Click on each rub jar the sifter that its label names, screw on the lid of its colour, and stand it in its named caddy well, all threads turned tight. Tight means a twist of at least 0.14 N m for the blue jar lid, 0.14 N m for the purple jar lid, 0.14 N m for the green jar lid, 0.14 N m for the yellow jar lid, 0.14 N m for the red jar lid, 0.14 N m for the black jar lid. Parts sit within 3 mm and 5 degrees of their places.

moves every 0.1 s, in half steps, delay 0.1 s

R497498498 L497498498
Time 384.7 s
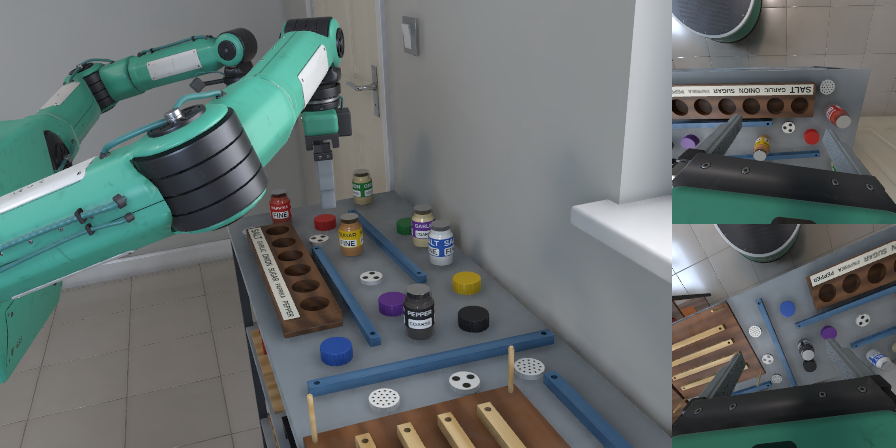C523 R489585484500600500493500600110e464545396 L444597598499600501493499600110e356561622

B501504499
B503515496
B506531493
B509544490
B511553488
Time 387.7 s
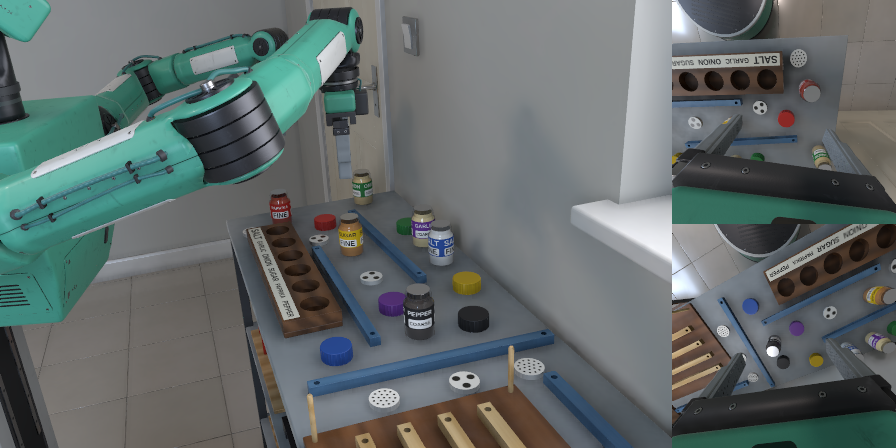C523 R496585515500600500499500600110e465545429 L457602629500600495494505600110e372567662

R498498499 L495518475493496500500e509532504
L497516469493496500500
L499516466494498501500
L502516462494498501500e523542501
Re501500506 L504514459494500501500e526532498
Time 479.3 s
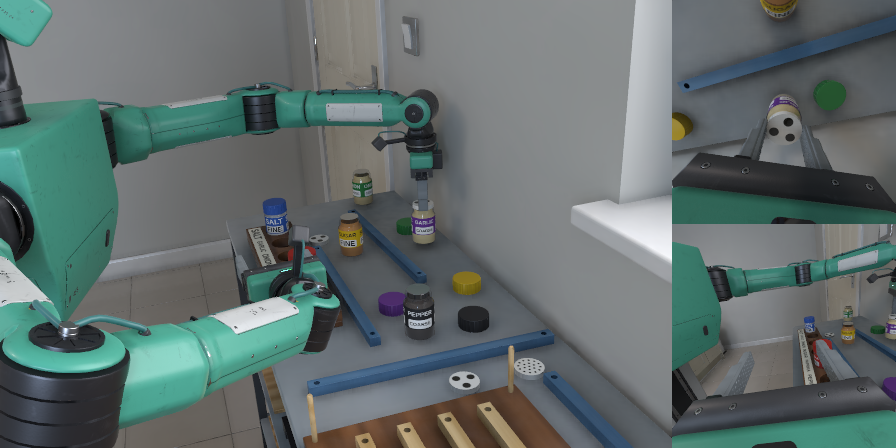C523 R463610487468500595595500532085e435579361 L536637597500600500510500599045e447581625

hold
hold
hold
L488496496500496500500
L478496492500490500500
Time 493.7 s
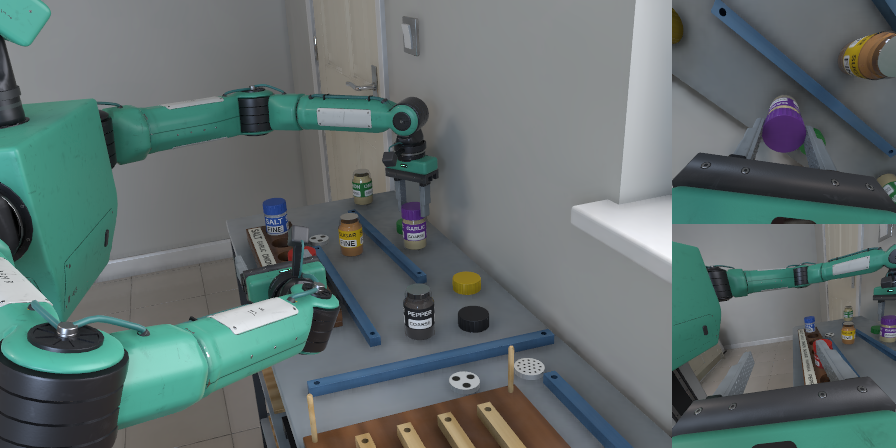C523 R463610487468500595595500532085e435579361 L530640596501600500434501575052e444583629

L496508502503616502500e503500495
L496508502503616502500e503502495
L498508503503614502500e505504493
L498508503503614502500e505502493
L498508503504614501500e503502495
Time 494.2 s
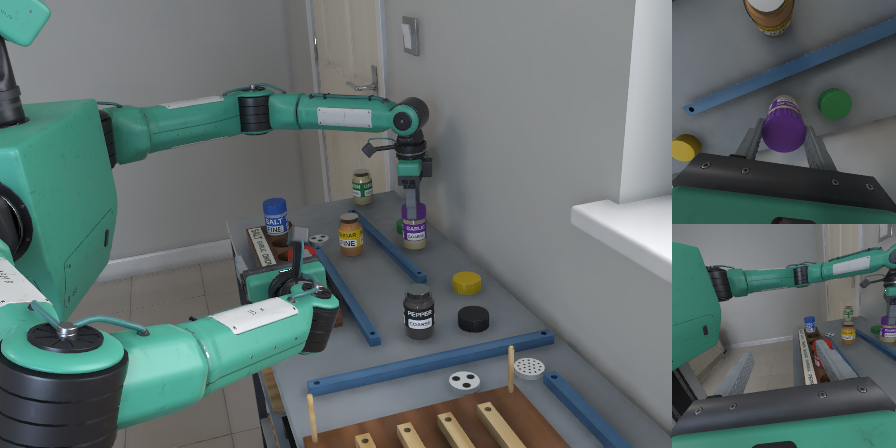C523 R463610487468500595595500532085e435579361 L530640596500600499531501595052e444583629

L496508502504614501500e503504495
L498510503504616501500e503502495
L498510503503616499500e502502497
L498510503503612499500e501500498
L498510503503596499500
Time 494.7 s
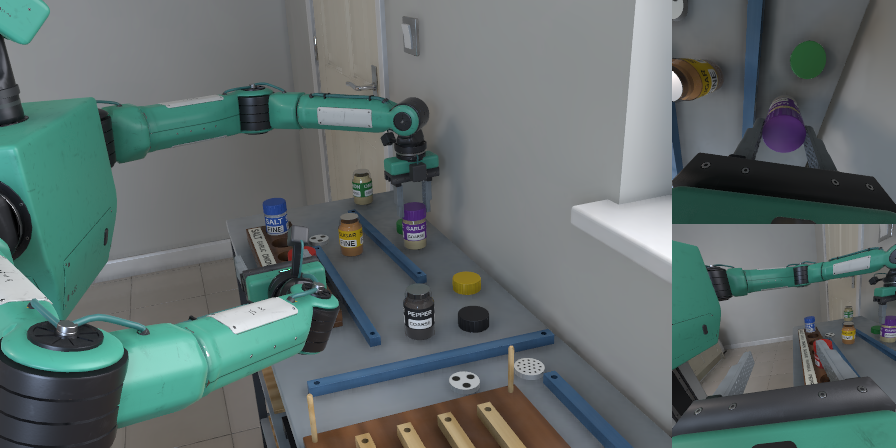C523 R463610487468500595595500532085e435579361 L530640596500600499597500523052e444582629

L498508503503574499500
L498508503503544499500
hold
hold
hold
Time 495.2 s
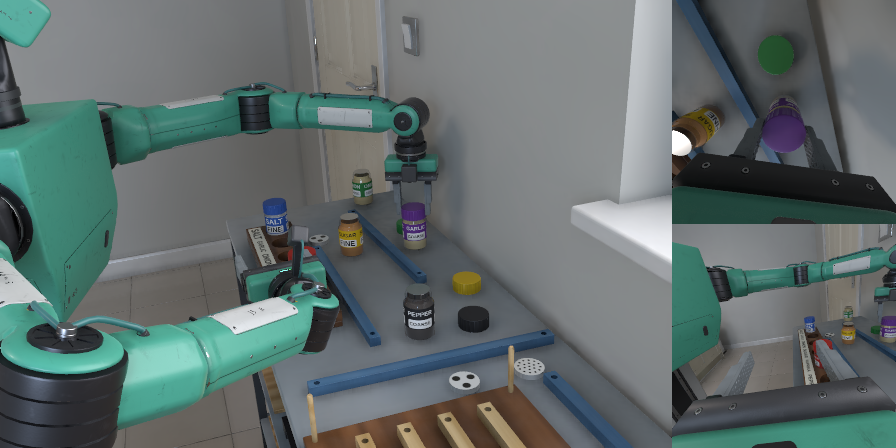C523 R463610487468500595595500532085e435579361 L530640595500600499597500478052e444582629

L498502503
L496492502503498499500
L489478498503488499500
L479456488501474498500
L459426474499450497500
R497498501 L442402460498428499500e484464520
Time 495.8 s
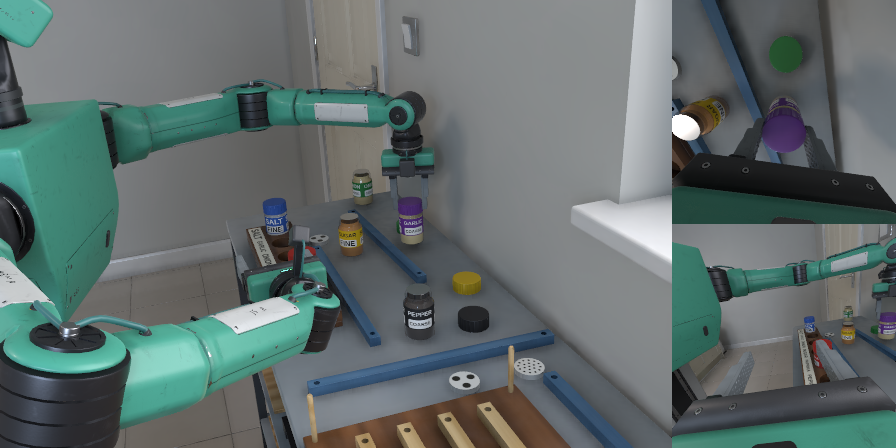C523 R463610487468500595595500532085e435579361 L527635594500600500600500491052e443580630

R503498509500498500500 L428390453498408499500e483456517
R514500522500496500500 L421388445500394500500e481458516
R530500545500492500500 L417392445499388502500e485460511
R541498567501490498500 L417394445497388501500e487458508
R547500591500488500500 L417416445498388499500e488466506
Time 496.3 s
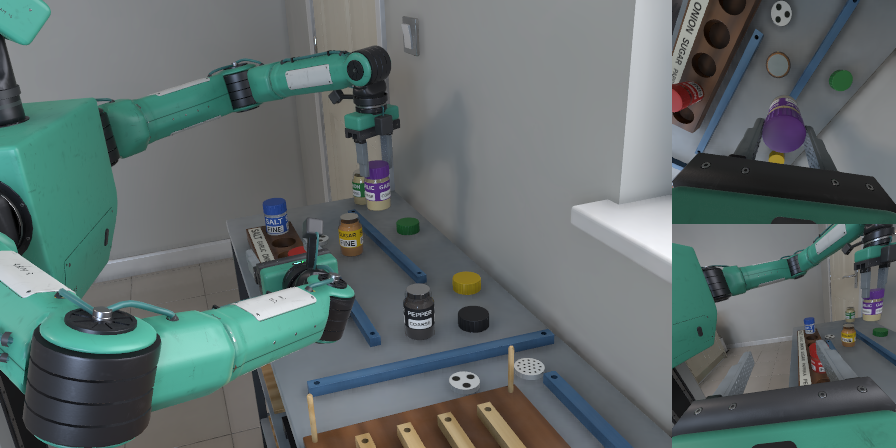C523 R468610494464500593593500536085e441579366 L508608581500600501570499572052e437570636

R548498603500488500500e579504608 L415438444498388499500e489472505
R538498614500488500500e576506616 L413468443497388501500e492482504
R527498619500490500500e565510618 L415486444497388501500e492484504
R509498621500492500500e553512614 L415496444497388501500
R493498619500494500500e541514606 L416498442498390499500
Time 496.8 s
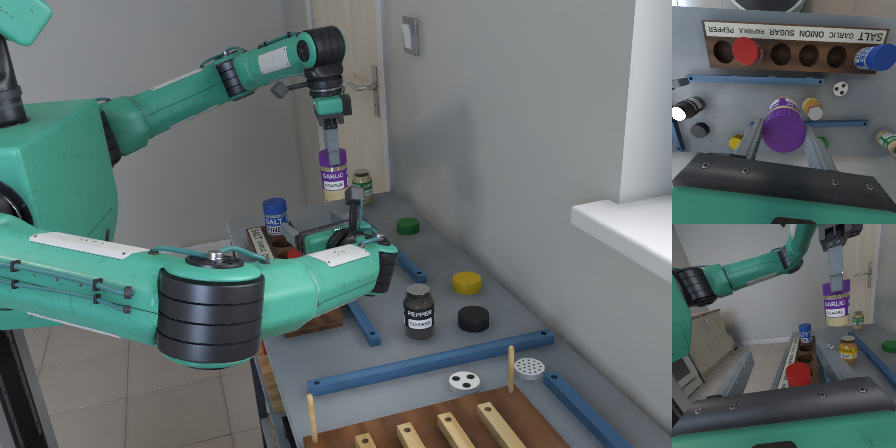C523 R478610522454500589589500546085e460581394 L487597567500600500476500597052e434563638

R474498618501496498500e533514603 L423496447498398499500
R462500615501498498500 L433498453497412501500
R457498601 L451496466497436501500
R455498583500500500500 L470498477500460500500
R464498555 L485498487500480500500
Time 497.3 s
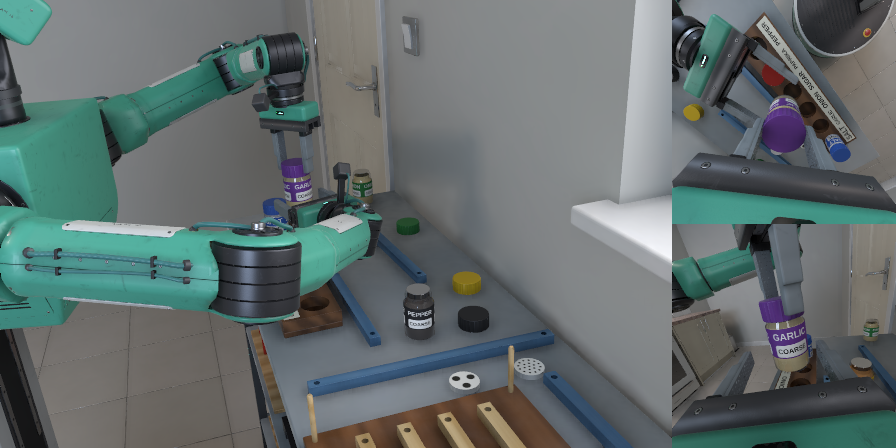C523 R471610552450500587587500550085e468584419 L471597556500600500416501554052e433559638

R477498533e504500529
R488498514e503494517
Re502500508
hold
hold
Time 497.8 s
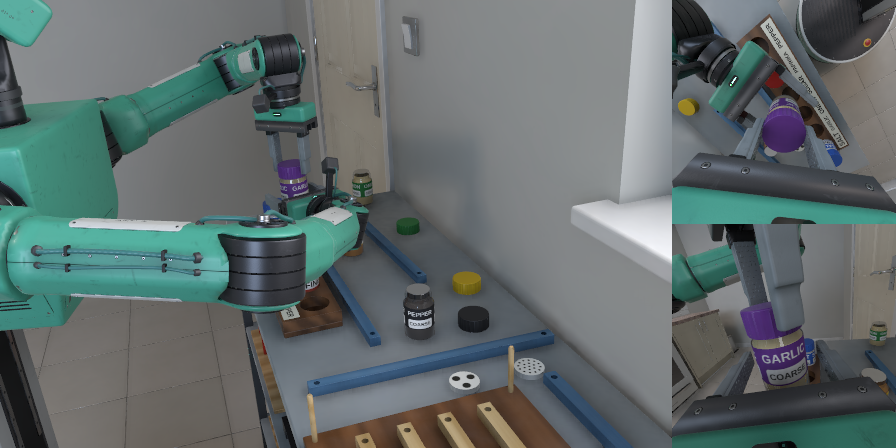C523 R467610559450500587587500550085e469585426 L470597555500600500413500549052e434559637

hold
L498496499
hold
R498498496 L498496496
L498496496
R498498496
hold
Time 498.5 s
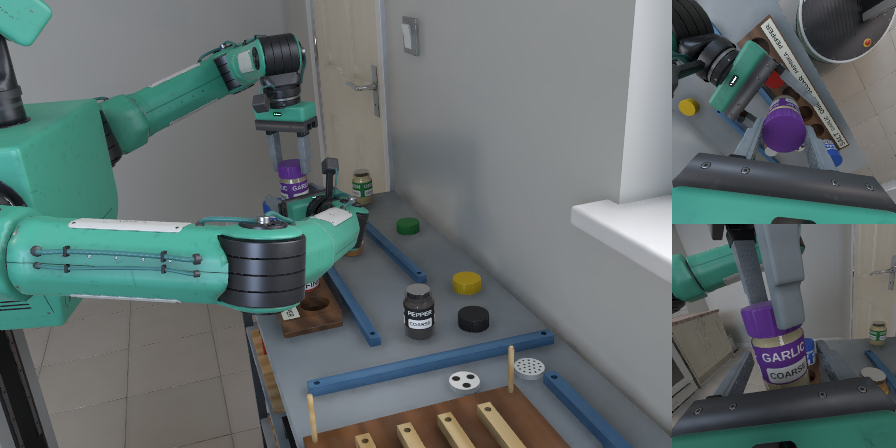C523 R467610558451500587587500549085e469585425 L470597555500600500413500549052e434559637

hold
R497498498500500500466
hold
hold
L497496498502504501500
L498496499502522501500
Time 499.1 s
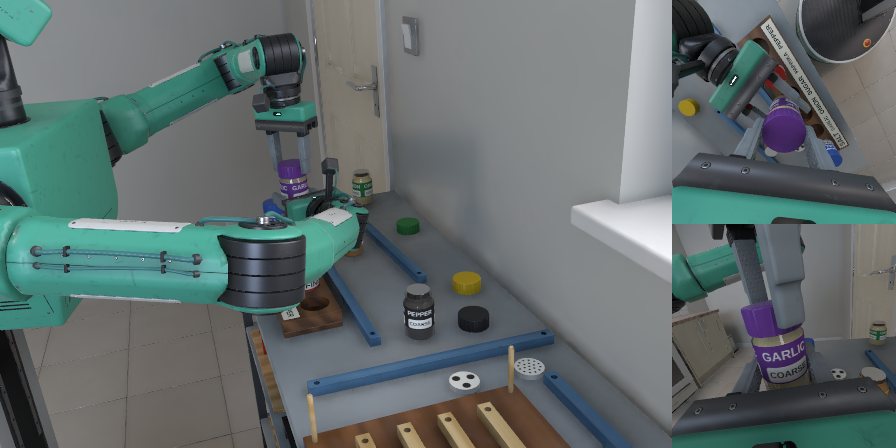C523 R467610558451500587587500549053e469585425 L470597555500600500413500549052e434559637

L498498499502548501500
L498498499500576500500
L497498498502598501500e507510497
L497496498503610499500
L498496496503612499500
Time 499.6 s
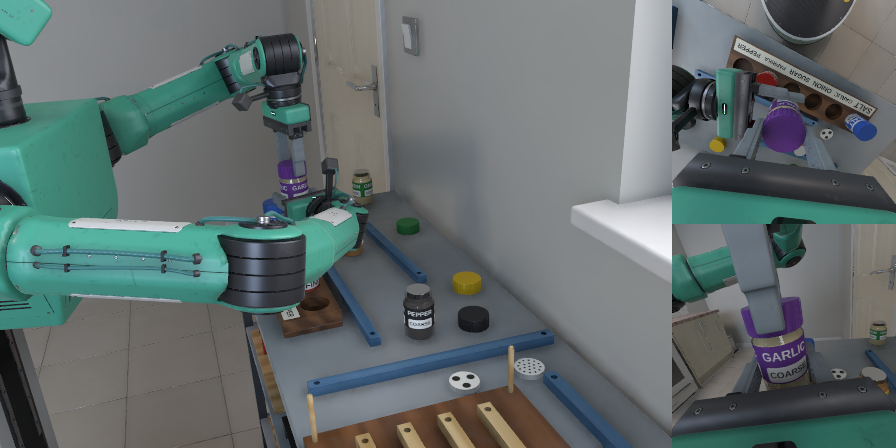C523 R467610558451500587587500549053e469585425 L470597555500600500457500590052e435561637

L499498497502612501500
L498498499502612501500e506510495
L498498499503612499500
L497496498503612499500
L498496499503612499500
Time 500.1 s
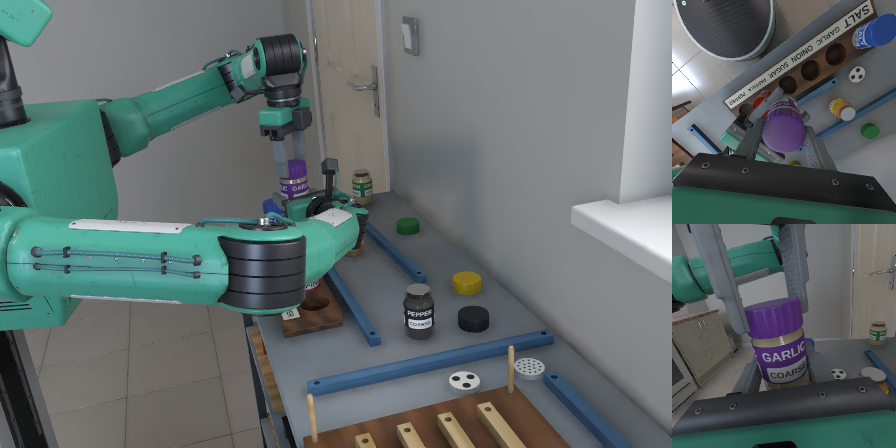C523 R467610558451500587587500549053e469585425 L470598554500600500555501584052e436564636

L498498499503612499500e504504498
L498498499503612499500e498484499
L498498499504612498500
L498496499504612498500
L498496499502612497500e505510496
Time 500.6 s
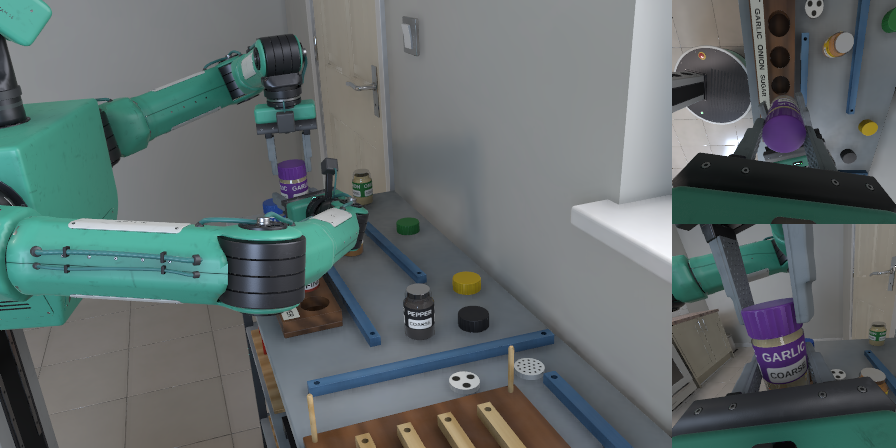C523 R467610558451500587587499549053e469585425 L470598554499600500600501498052e436565636

L499498497501612498500e502504501
L498498499503612499500e498490503
L498498499504612498500e498488499
L499496497502612497500
L499496497501612498500
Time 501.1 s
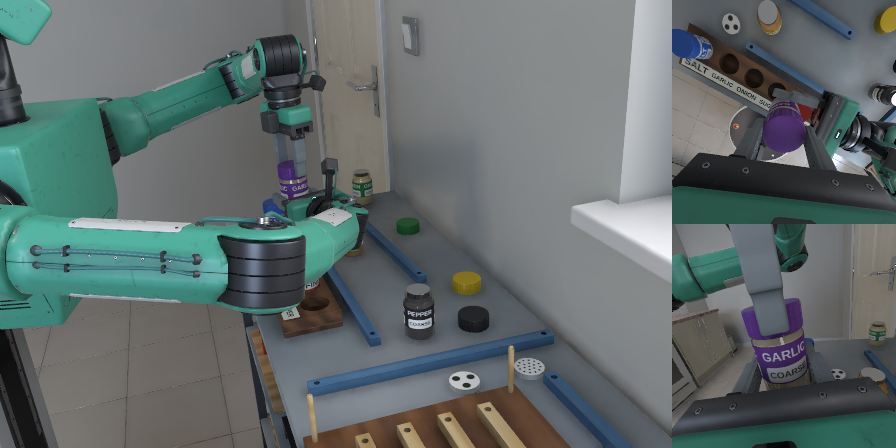C523 R467610558451500587587499549053e469585425 L470598554500600501551501414052e436565636

L499496497501610498500e504508498
R497498498499498502497 L498498499501596498500e496488502
L497496498501578498500
L497496498500546500500e498492499
L498498499500518500500
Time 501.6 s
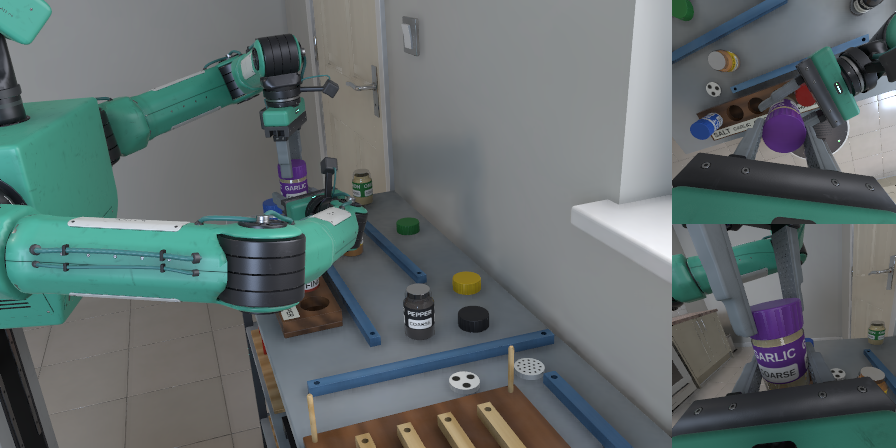C523 R467610558451500587587500549053e469584425 L470598554500600501472501404052e436565636

L498498499498506499500
L497496498
hold
hold
hold
L497498498500504500500
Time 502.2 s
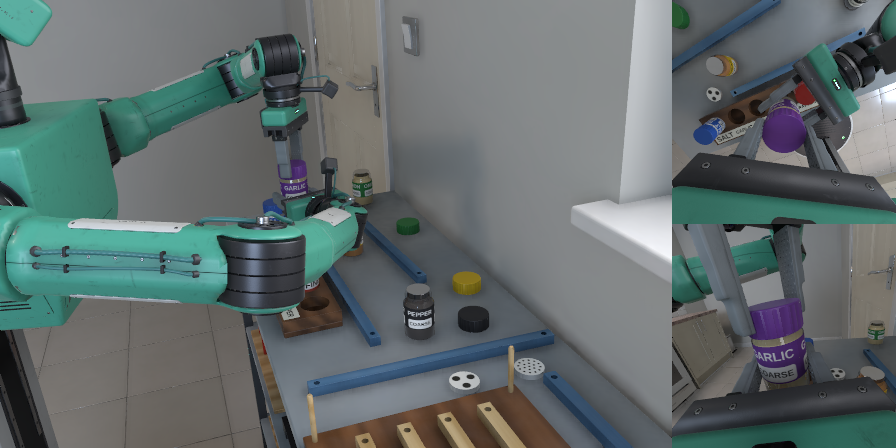C523 R467610558452500588588500548053e469585425 L470598554500600500470500405052e436564637

R497498498500498500532
hold
L498496496502504501500
hold
hold
L498498499
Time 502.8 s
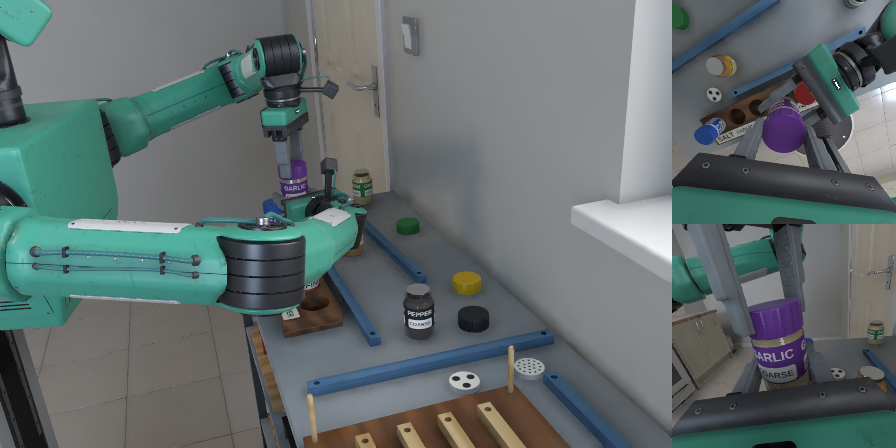C523 R467610558452500588588500548053e469585424 L470598554500600500469500405052e436564636

hold
L498496499500498500500
R499498494 L497496498
R506498485
R513498470 L496496499500498500500
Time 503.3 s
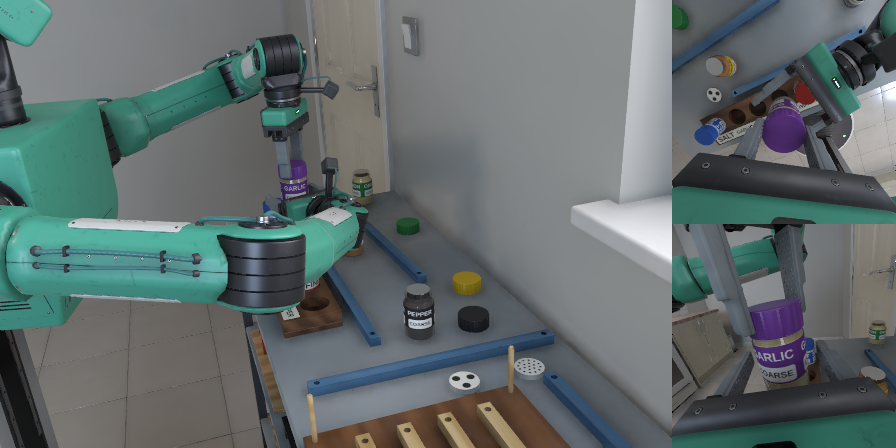C523 R467610558451500587587500549085e469585425 L470598554500600500468500405052e436564636

R526498445 L494496505500490500500
R534498416 L489496516500478500500
R530498390500504500500e481490414 L480496532500460500500
R516498375500506500500e471488395 L469496549501440498500
R490498369500508500500e458488378 L459498566501422498500
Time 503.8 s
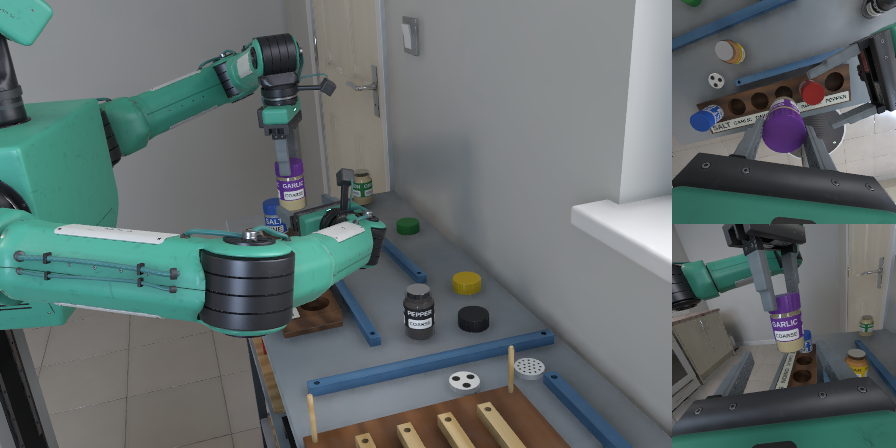C523 R474610538453500588588501547085e467583411 L467598560500600500490500401052e432564640

R467498372500510500500e447490376 L453504579500408500500
R451498391500512500500e440498383 L452524584500402500500
R448496410501512498500e441500403 L453544582500404500500
R457500439501508498500e455500432 L458568571500416500500
R473498462500504500500e471500461 L467582558500432500500
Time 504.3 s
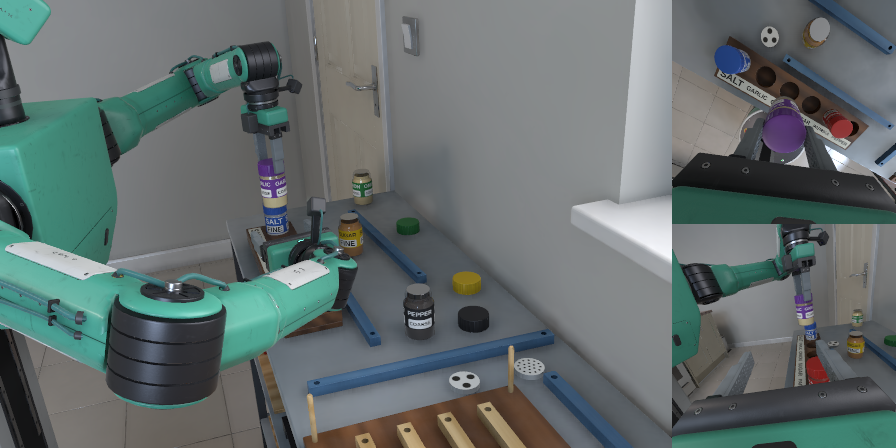C523 R465610510462500593593500538085e453581380 L455605580500600500567500425052e409568654

R487500484e489502485 L478590538500456500500
Re500496500 L488582521500474500500
L493562507
L496536499
L497514498
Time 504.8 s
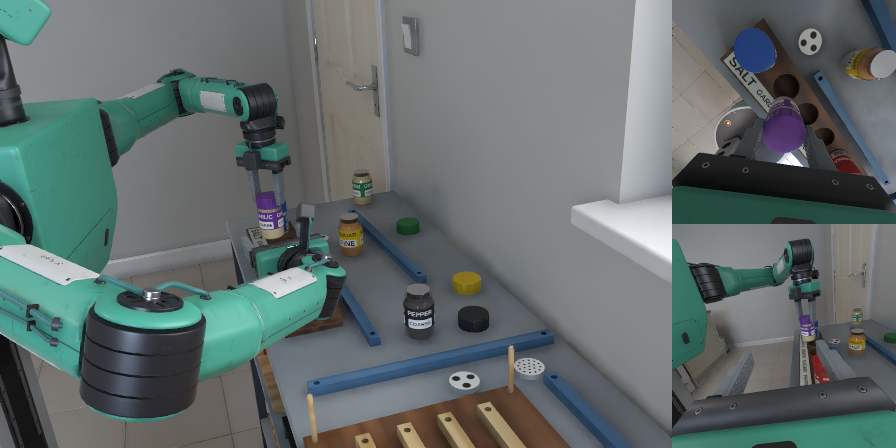C523 R463610507463500593593500537085e449580375 L451625588500600500586500448052e394575659

hold
hold
L498496499
L500498500
L505500511500498500500
L510504521
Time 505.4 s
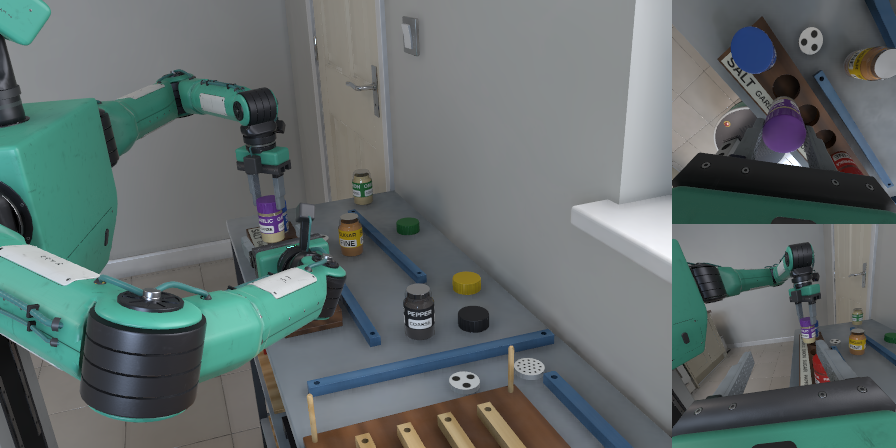C523 R463610507463500593593500537085e449580375 L451627588500600500586500448052e394575659

L516510533
L518516537
L513514526
L505510511501500498500
L500506500
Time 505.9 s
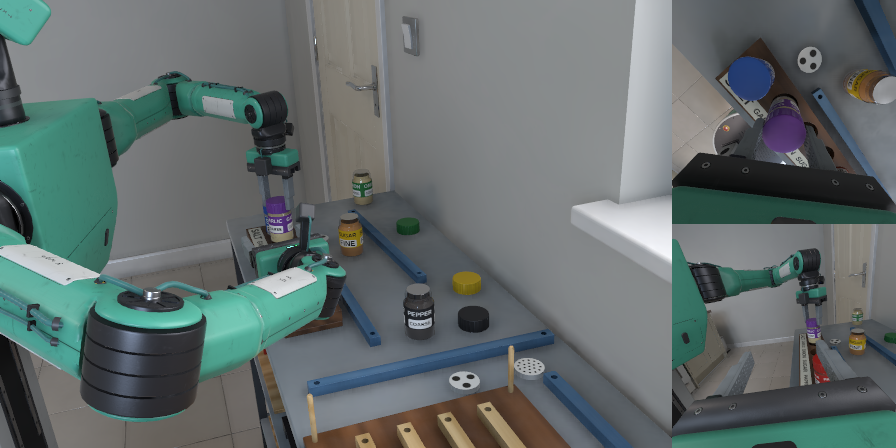C523 R463610507463500593593500537085e449580375 L455631596500600500586500449052e390576660

R497498498 L498506499
L498510499
L498512499
hold
hold
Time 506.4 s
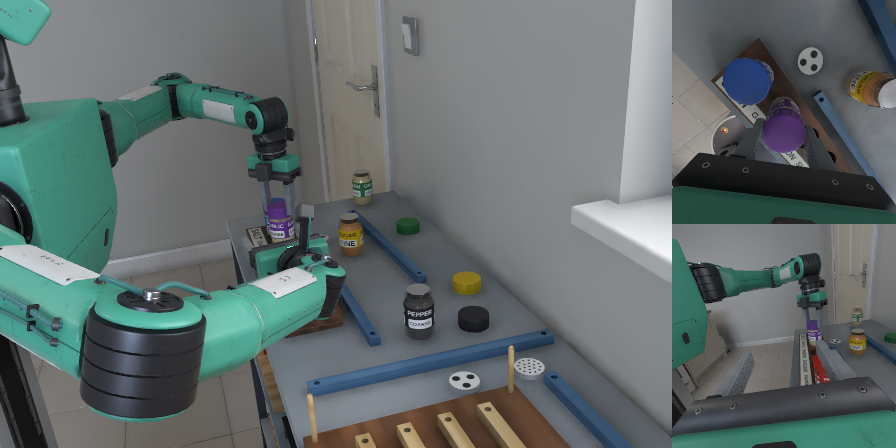C523 R462610507463500593593500537085e449580375 L455634596500600500586500449052e390577660

hold
L497508498
L497520498
L498518499
L499510497500500500512
hold
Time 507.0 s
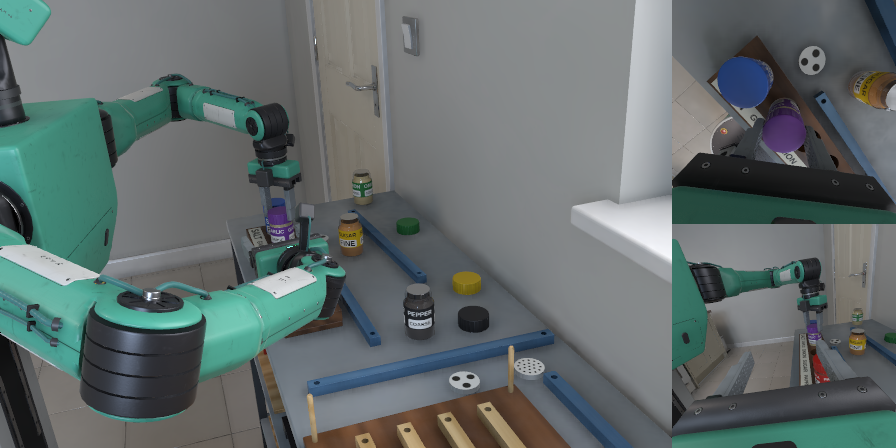C523 R462610507463500593593500537085e449580375 L455637596500600500586500449052e390578660

hold
hold
L497496501
L497484501
L500470500
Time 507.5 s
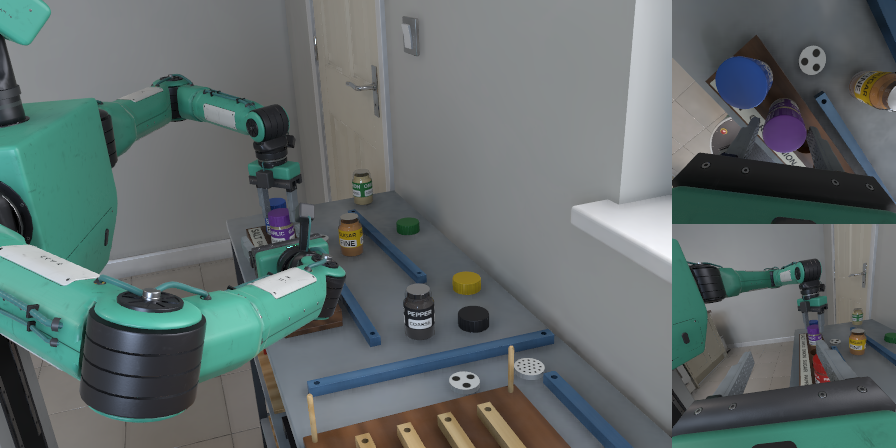C523 R462610507463500593593500537085e449580375 L455637596500600500586500449064e390578660

L507456505500504500500
L519450515500508500497
L541462533500516500500
L559484548500524500500
L569500555500528500500
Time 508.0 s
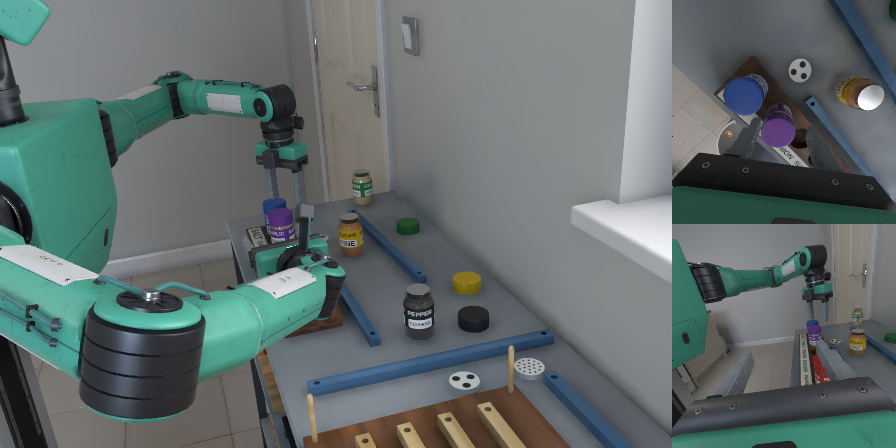C523 R462610507463500593593500537085e449580375 L462628601500600500581500442061e391576660

L566514553502526501500
L547538537503518499500e525504495
L526564523501512498500e515506496
L510580510e509512497
L502584501e508512498
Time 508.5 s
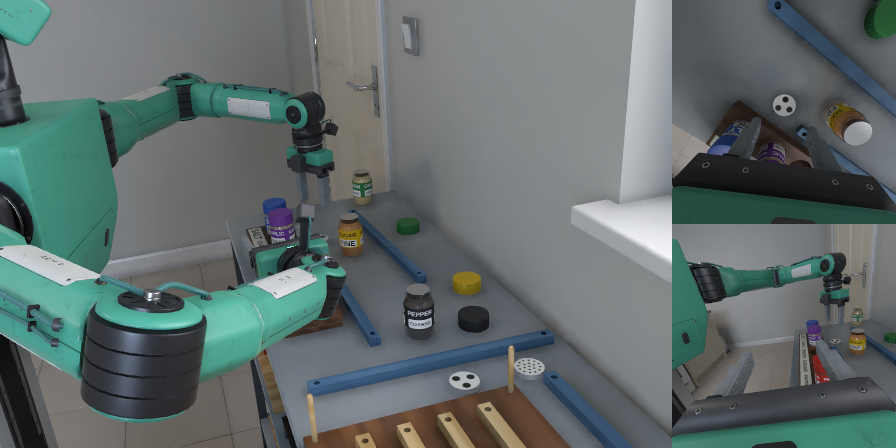C523 R462610507463500593593500537085e449580375 L474638611500600500570500428061e396577659

L498566499e509512497
L497542498
L497520498
hold
hold
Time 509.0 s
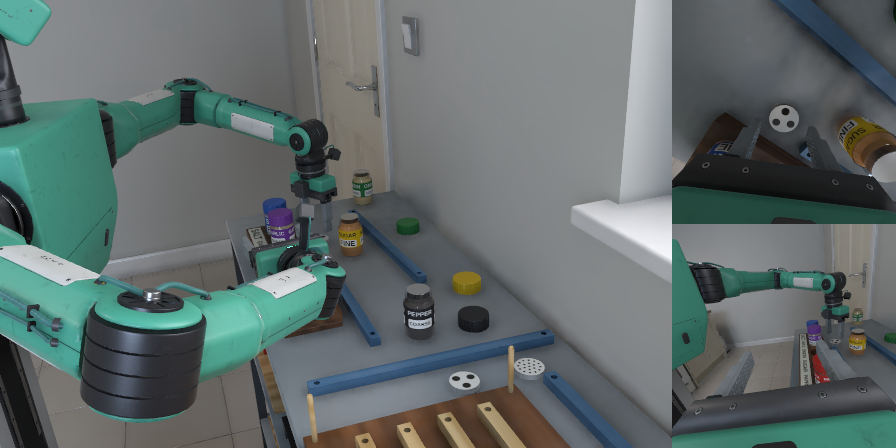C523 R462610507463500593593500537085e449580375 L475651612500600500570500428061e397580658

hold
L498512499
L498526499
L498534499
L498532499
L497524498
